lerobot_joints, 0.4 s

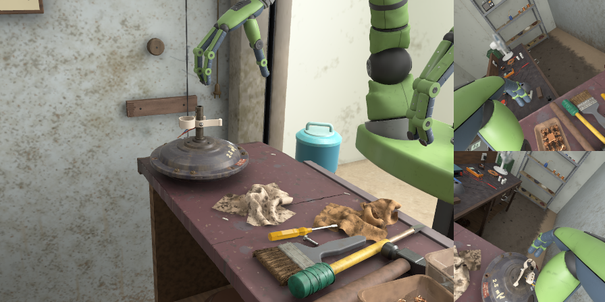R joints -60 28 -46 97 -17 34 27, 646 -79 218, 0 0 -100, 100 0 0, 118, tips 15 -28 141, 23 110 144, 6 110 144. L joints 10 6 0 92 -14 42 -9, 616 423 263, 0 0 -100, -100 0 0, 118, tips 15 27 141, 23 -110 144, 6 -110 144. Torso joints 391. Camera 1099 760 430, -43 -82 -37, -89 45 2
{"right_j1.pos": -59.8, "right_j2.pos": 27.7, "right_j3.pos": -46.1, "right_j4.pos": 96.5, "right_j5.pos": -16.7, "right_j6.pos": 34.5, "right_j7.pos": 27.1, "right_grip.pos": 100, "right_thumb_x.pos": 15.1, "right_thumb_y.pos": -27.7, "right_thumb_z.pos": 140.8, "right_index_x.pos": 23.2, "right_index_y.pos": 110.1, "right_index_z.pos": 143.8, "right_middle_x.pos": 6.2, "right_middle_y.pos": 110.4, "right_middle_z.pos": 143.8, "left_j1.pos": 9.6, "left_j2.pos": 5.9, "left_j3.pos": -0.2, "left_j4.pos": 92.5, "left_j5.pos": -14.4, "left_j6.pos": 42.0, "left_j7.pos": -9.4, "left_grip.pos": 100, "left_thumb_x.pos": 15.1, "left_thumb_y.pos": 27.5, "left_thumb_z.pos": 140.9, "left_index_x.pos": 23.2, "left_index_y.pos": -110.2, "left_index_z.pos": 143.8, "left_middle_x.pos": 6.1, "left_middle_y.pos": -110.3, "left_middle_z.pos": 143.7, "t1.pos": 391.2}

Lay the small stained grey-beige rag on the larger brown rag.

{"right_j1.pos": -59.1, "right_j2.pos": 27.2, "right_j3.pos": -44.9, "right_j4.pos": 97.6, "right_j5.pos": -16.5, "right_j6.pos": 33.4, "right_j7.pos": 25.4, "right_grip.pos": 85, "right_thumb_x.pos": 15.2, "right_thumb_y.pos": -15.4, "right_thumb_z.pos": 144.2, "right_index_x.pos": 23.1, "right_index_y.pos": 97.5, "right_index_z.pos": 143.8, "right_middle_x.pos": 6.2, "right_middle_y.pos": 97.8, "right_middle_z.pos": 143.7, "left_j1.pos": 9.1, "left_j2.pos": 7.2, "left_j3.pos": 1.0, "left_j4.pos": 93.3, "left_j5.pos": -13.1, "left_j6.pos": 41.1, "left_j7.pos": -12.3, "left_grip.pos": 85, "left_thumb_x.pos": 15.1, "left_thumb_y.pos": 16.1, "left_thumb_z.pos": 143.1, "left_index_x.pos": 23.1, "left_index_y.pos": -97.5, "left_index_z.pos": 143.8, "left_middle_x.pos": 6.1, "left_middle_y.pos": -97.4, "left_middle_z.pos": 143.7, "t1.pos": 391.2}
